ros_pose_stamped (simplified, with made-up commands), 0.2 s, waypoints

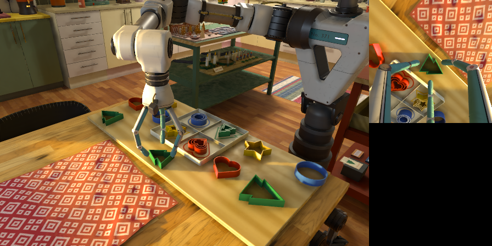R 629 -142 58, 0 0 -100, 36 -93 0, 70, tips 0 -41 199, 36 20 200, -36 20 199. Base. Camera 946 400 503, -52 -70 -50, -80 59 1
pose: {position: {x: 0.6289, y: -0.1418, z: 0.0576}, orientation: {x: -0.983, y: -0.181, z: 0.000, w: 0.001}}
gripper: {position: 0.0696}
thumb: {thumb_x: 0.0000, thumb_y: -0.0413, thumb_z: 0.1993}
index: {index_x: 0.0359, index_y: 0.0204, index_z: 0.1999}
middle: {middle_x: -0.0357, middle_y: 0.0203, middle_z: 0.1994}
base: {forward: 0.0000, left: 0.0000, turn_left: 0.000}

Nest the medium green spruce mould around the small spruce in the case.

pose: {position: {x: 0.6293, y: -0.1419, z: 0.0374}, orientation: {x: -0.983, y: -0.181, z: -0.001, w: 0.000}}
gripper: {position: 0.0600}
thumb: {thumb_x: 0.0000, thumb_y: -0.0363, thumb_z: 0.1993}
index: {index_x: 0.0309, index_y: 0.0183, index_z: 0.1989}
middle: {middle_x: -0.0317, middle_y: 0.0183, middle_z: 0.1994}
